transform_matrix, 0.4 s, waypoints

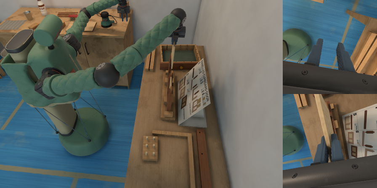R 879 1 432, 3 31 -95, 100 -9 0, 8. L 490 618 281, 0 0 -100, 100 -9 0, 30. Base. Camera 721 -1030 1096, -4 66 -75, 100 3 -3
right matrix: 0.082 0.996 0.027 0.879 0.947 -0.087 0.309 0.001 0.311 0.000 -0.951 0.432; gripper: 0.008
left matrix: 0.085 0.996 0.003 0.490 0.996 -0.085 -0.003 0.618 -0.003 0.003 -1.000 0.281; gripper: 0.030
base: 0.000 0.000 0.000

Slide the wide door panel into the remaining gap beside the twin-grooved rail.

right matrix: 0.075 0.997 0.024 0.877 0.945 -0.078 0.317 -0.001 0.318 -0.001 -0.948 0.279; gripper: 0.000
left matrix: 0.085 0.996 0.003 0.491 0.996 -0.085 -0.002 0.618 -0.002 0.003 -1.000 0.281
